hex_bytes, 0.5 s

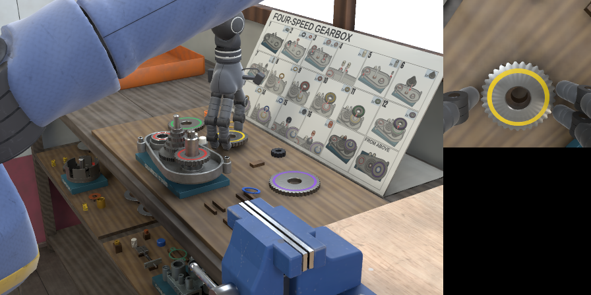R 6 553 1353, 0 100 0, -40 0 -92, 87, tips 0 -55 176, 15 54 178, -15 54 178. Base. Camera 597, -1 40 92, 100 2 0

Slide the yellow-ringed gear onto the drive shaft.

80280082F8008008006EE800800800800800800800800800800800800
